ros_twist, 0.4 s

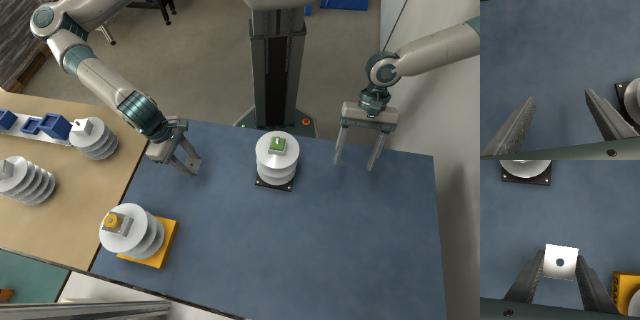R 538 -318 157, 9 24 -97, 95 -32 1, 49. L 572 158 180, 48 -13 -87, -25 -97 0, 80. Camera 909 -105 875, -47 -8 -88, 2 100 -10

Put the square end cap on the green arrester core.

right_twist: {linear: {x: -0.024, y: 0.207, z: 0.107}, angular: {x: -0.01, y: -0.01, z: 0.04}}
right_gripper: {position: 0.039}
left_twist: {linear: {x: 0.000, y: 0.000, z: 0.000}, angular: {x: 0.00, y: 0.00, z: 0.00}}
left_gripper: {position: 0.080}
